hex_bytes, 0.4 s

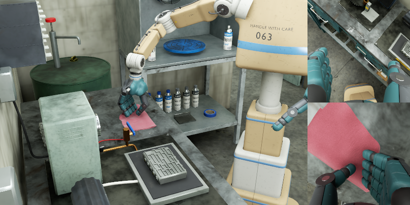R -114 808 1580, -6 100 2, -90 -6 42, 16, tips 0 -22 179, 43 20 183, 14 20 183, -14 20 183, -43 20 183. L 480 589 948, -41 82 -40, -87 -21 45, 156, tips 0 97 180, 43 -93 183, 14 -93 183, -14 -93 183, -43 -93 183. Camera 837, -1 44 90, 100 2 0

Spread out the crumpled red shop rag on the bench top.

8058527FC89C80C7F9B3A80075380680085C80180085C80180085C80180085C801802808804800800800000800800800800800800800800800800800800800800800
